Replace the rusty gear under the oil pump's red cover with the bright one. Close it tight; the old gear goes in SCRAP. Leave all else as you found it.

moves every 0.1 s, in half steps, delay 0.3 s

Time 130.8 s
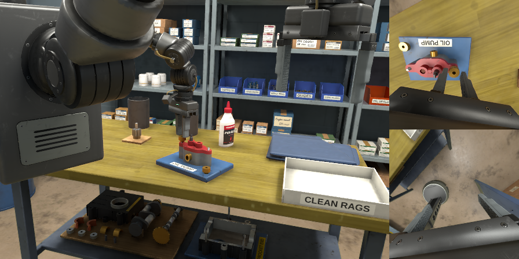C516 R545522378500600500571500429110e509445325 L489588532500600500446500584030e432491530

L500500500500624500500e501498499
L500500500500624500500e499500501
L500502500497624500500e497502503
L499500501500622500500e500498500
L499500501500622500500
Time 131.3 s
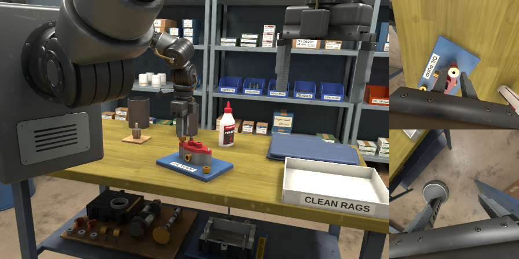C516 R545522378500600500571500429110e509445325 L489587532500600501548499588030e433490529

L500500500500624500500
L499504499500618500500
L499510499500592500500
L499516499500562500500
L501512501500530500500
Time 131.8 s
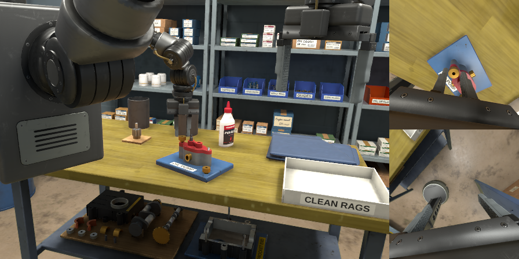C516 R545522378500600500571500429110e509445325 L489588532500600500600500501030e433488528

hold
hold
hold
L499500499500500500500
L499500499500500500470
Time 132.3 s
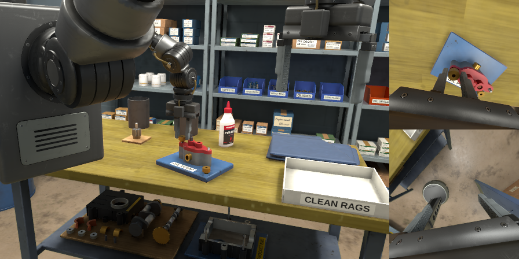C516 R545522378500600500571500429110e509445325 L489590532500600500593500463030e434487526

hold
hold
hold
L500500500500484500500
L500500500500456500500
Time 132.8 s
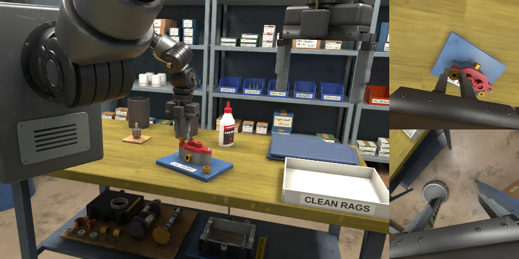C516 R545522378500600500571500429110e509445325 L489590532500600500593500463026e434487526

L500500500500424500500
L500500500500400500500
L500500500500386500500
L500500500500384500500
L500500500500382500500
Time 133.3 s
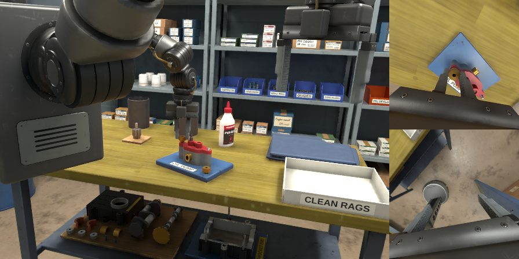C516 R545522378500600500571500429110e509445325 L489590532500600500600500499026e434489527

L500500500500382500500
L500500500500382500500
L500500500500382500500
L500500500500382500500
L500500500500382500500e500514503
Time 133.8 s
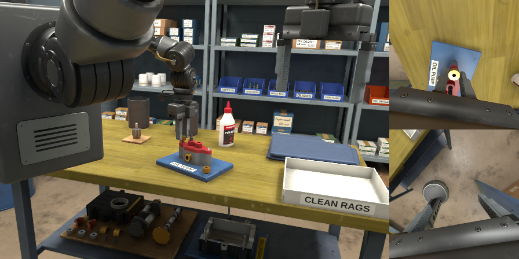C516 R545522378500600500571500429110e509445325 L489590532500600500554500584026e432495531

L500500500500382500500
L500500500500382500500e501500499
L500500500500382500500e501498499
L500500500500382500500e501498499
L500500500500382500500e501498499
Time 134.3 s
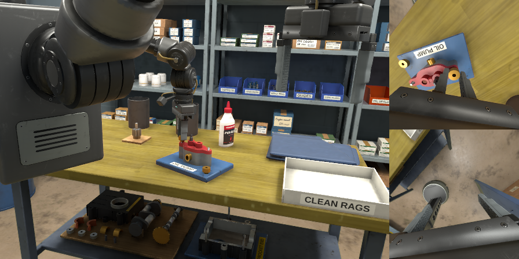C516 R545522378500600500571500429110e509445325 L489590532500600500456500590026e431501533

L500500500500382500500
L500500500500382500500e501500499
L500502500500384500500e501498499
L500502500500384500500e501498499
L500502500500382500500e501498499
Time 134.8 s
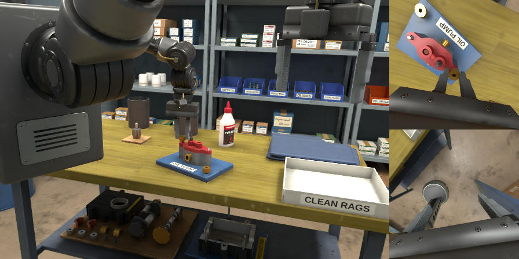C516 R545522378500600500571500429110e509445325 L489590532500600500400500508026e431501533

L501502501500380500500e501500499
L500502500500382500500e499502501
L500502500500382500500e500500500
L500502500500382500500e500502500
L500502500500382500500e500500500
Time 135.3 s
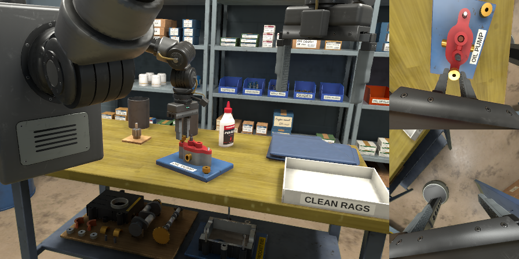C516 R545522378500600500571500429110e509445325 L489590532500600500441500419026e431500533

L500502500500382500500e499502501
L500502503500384500500e500502500
L501502501500384500500
L500502500500390500500
L500502500500404500500
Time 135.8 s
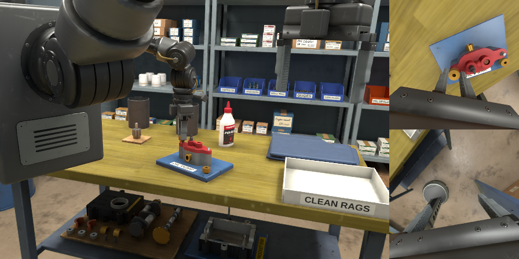C516 R545522378500600500571500429110e509445325 L489590532500600500538500408026e431500533

L501500501499432499500e495528507
L501496501500466500500
L500494500500490500500
L500494500
hold
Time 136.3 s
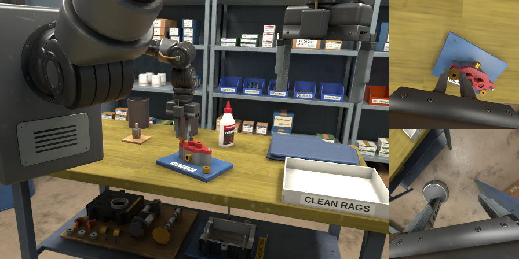C516 R545522378500600500571500429110e509446325 L489590532500600500593500463026e431506534

hold
hold
L499488501500512500500
L497478500500524500500e497474500
L486484494500532500500e487464506
L472498487500540500500e481468512
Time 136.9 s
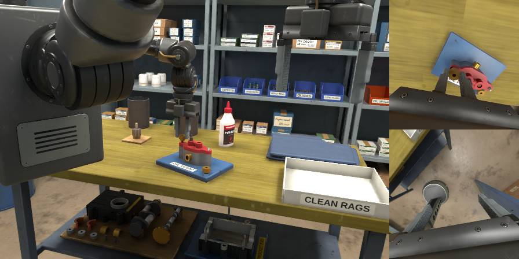C516 R545522378500600500571500429110e509445325 L489589532500600500593500463026e430506534

L465516486500566500500e477482516
L467522487499592499500e478486515
L468530489500608500500e483488511
L471530489500612500500e485498511
L475530490500610500500
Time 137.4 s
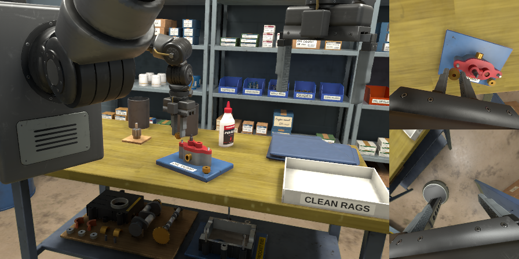C516 R545522377500600500571500429110e509445325 L485588530500600500575500434026e427499536

L475534490499612501500
L479536492500610500500
L483538494500602500500
L489540497500574500500
L492538497500544500500e507510496
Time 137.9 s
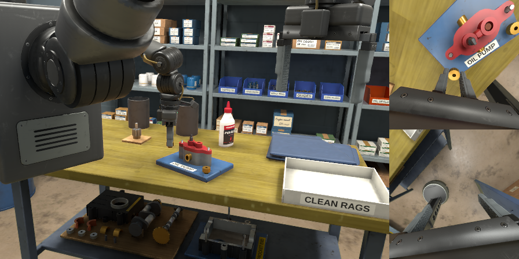C516 R545522378500600500571500429110e509445325 L478596528500600500490500400026e424499539

L496530498500520500500e507512496
L499520499
L500510500
hold
hold
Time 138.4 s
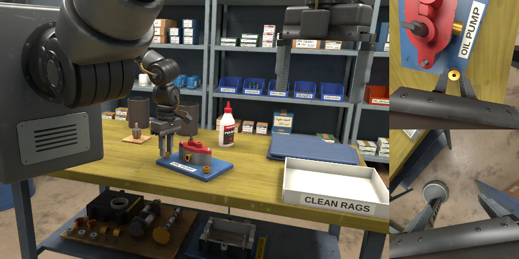C516 R545522378500600500571500429110e509445325 L475605527500600500438500421026e425501538

hold
L500502500500500500540
L500502500500500500540
L500502500500500500540
L500502500500500500540
hold
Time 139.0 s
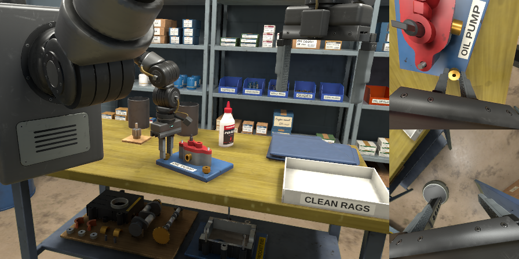C516 R545522378500600500571500429110e509445325 L475606527500600500438500422027e425502538

hold
L500498500
L500486500
L500472500
L500448500
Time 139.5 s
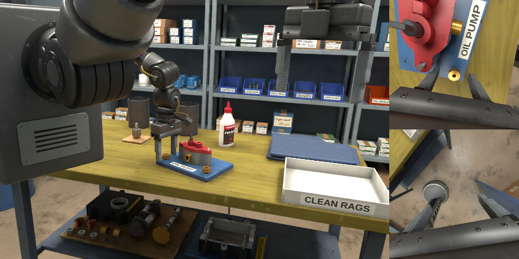C516 R545522378500600500571500429110e509445325 L475606527500600500438500422067e425502538

L500432500
L504424499
L511432498
L536442495e520460474
L563454492
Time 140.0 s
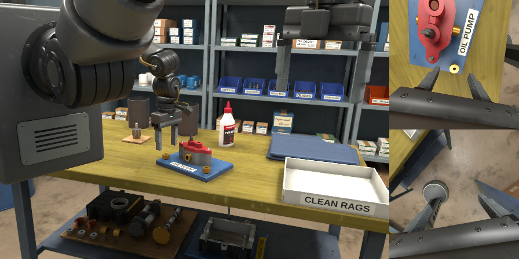C516 R545522378500600500571500429110e509445325 L475595527500600500438500422067e423496539

L584464488
L591474487
L583486487500502500500
L566498489
L538512495
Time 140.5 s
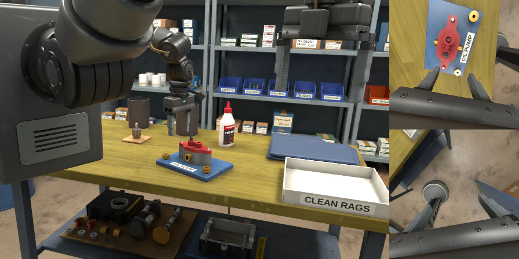C516 R545522378500600500571500429110e509445325 L488582525500600500438500422067e430488531

L518518499
L504514502
hold
L499502501
hold
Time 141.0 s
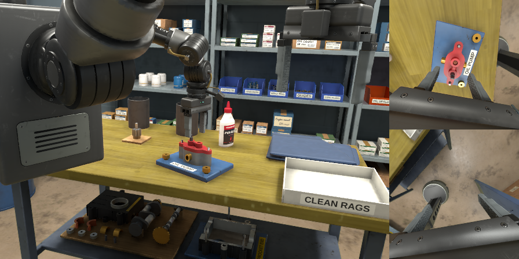C516 R545522378500600500571500429110e509445325 L501584523500600500437499422067e442492520

hold
hold
hold
hold
L500514500
L499530499
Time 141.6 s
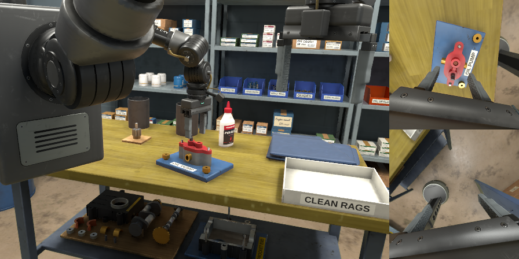C516 R545522378500600500571500429110e509445325 L500584523500600500437500422067e442493520

L499548499
L500554500
L500546500
L500530500
hold
hold
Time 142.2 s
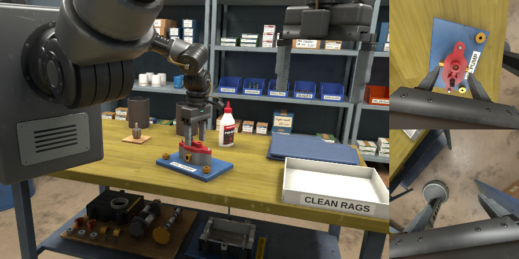C516 R545522378500600500571500429110e509445325 L500592523500600500437500422067e443499520

hold
L500500500
hold
L500500500500500500460
L500500500500500500460
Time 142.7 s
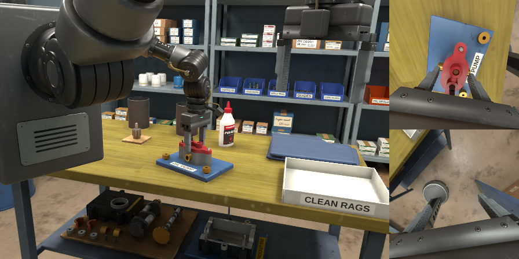C516 R545522378500600500571500429110e509445325 L500596523500600500437500422067e443501520

L500500500500500500460
L500500500500500500460
L500500500500500500490
L500500500500500500490
L500494500500500500490
L500482500
L499462501e494466500
L497438500
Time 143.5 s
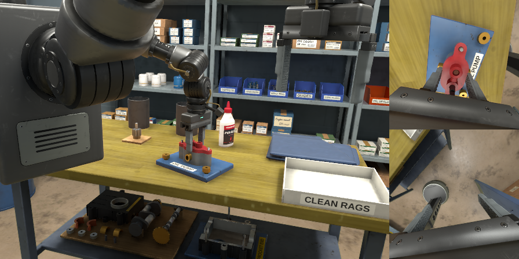C516 R545522378500600500571500429110e509445325 L501596523500600500437500422054e443502520

L497422500
L499420499
L484440501500502500500
L463466504500506500500
L437492506500510500500
